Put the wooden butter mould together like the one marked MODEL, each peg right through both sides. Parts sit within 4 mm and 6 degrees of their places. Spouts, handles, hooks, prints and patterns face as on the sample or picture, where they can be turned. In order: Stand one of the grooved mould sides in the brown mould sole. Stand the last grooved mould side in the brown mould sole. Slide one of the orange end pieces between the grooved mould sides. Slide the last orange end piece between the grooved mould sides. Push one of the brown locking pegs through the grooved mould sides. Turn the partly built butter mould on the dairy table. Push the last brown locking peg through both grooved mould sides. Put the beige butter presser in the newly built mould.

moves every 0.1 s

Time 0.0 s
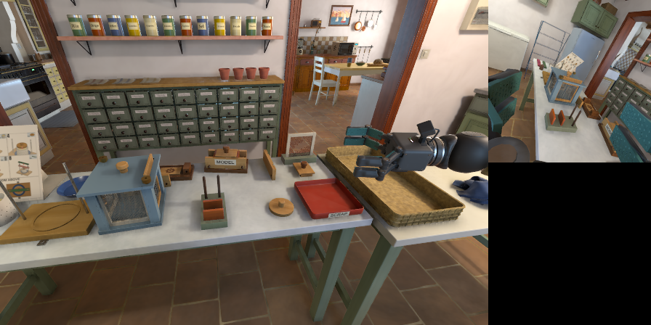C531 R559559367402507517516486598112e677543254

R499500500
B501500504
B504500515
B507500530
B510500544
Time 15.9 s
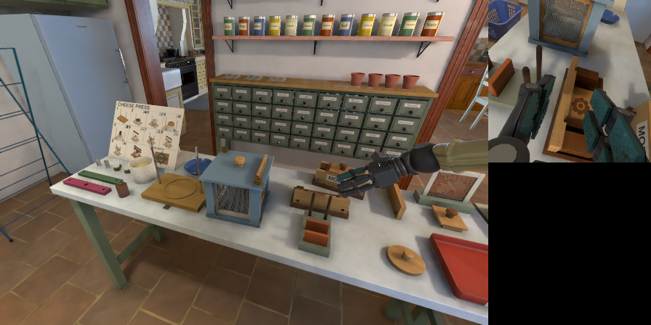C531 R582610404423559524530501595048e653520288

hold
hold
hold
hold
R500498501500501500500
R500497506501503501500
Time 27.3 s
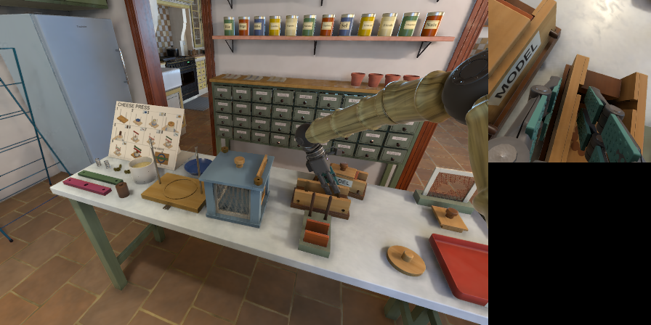C531 R580628424549586484470500405032e590519336

hold
R499498500
R499495500
R499487500
R500476500
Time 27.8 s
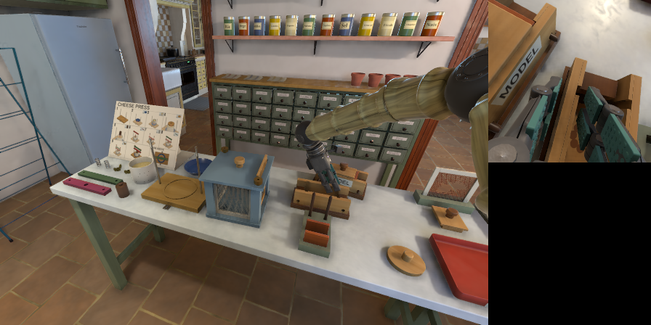C531 R580624424549586485470500405032e590517336

R497468495500500500504
R490465483
R483465473500500501500
R480464467
R480466464500501501500
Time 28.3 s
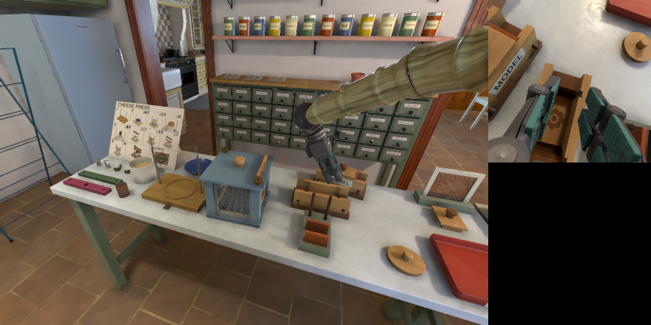C531 R573605412549586485470501405036e592503325

R478471462500501502500
R476482460500501502500
R476501459500501502500
R475517458499501502500
R476524460499501502500
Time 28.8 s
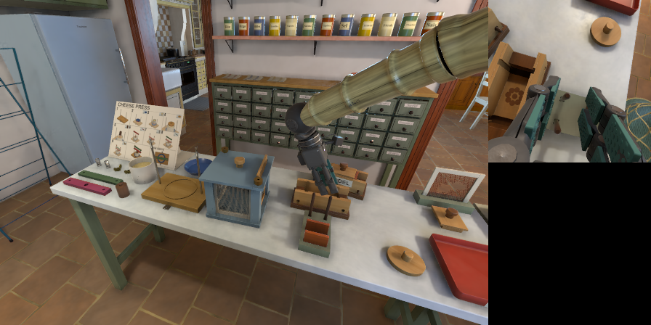C531 R561604390546588486469501405036e593491314

R479526464500501502500
R484527472
R489524482e501506506
R494518490499501501500e503507506
R497511494
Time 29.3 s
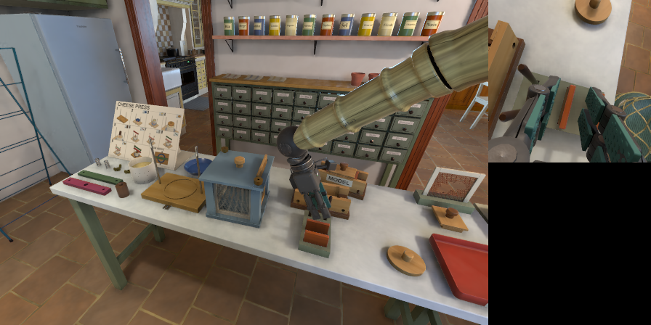C531 R555615378544589485468500405036e592492314

hold
hold
hold
hold
R500505500
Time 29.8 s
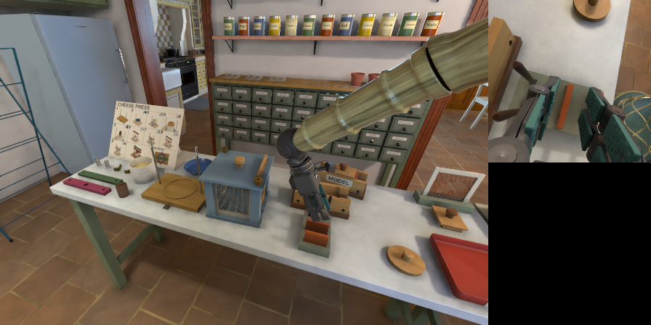C531 R554616378544589485468500405036e592492315

R500511499501500501494
R500518499
R501520499501499500493
R500518500500499500500
R500513500
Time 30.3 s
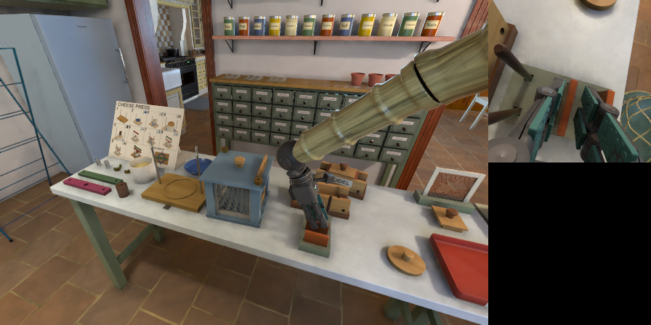C531 R555626378543589486468500405024e591495319

R500506500
hold
hold
R500500500500500500476
hold
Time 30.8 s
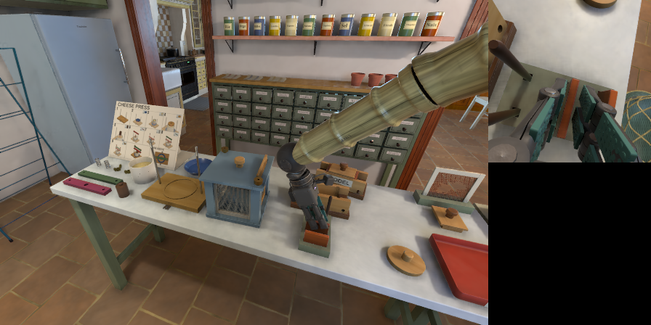C531 R555627378543589486468500405011e591496319

hold
hold
hold
hold
R499494500
R499488500
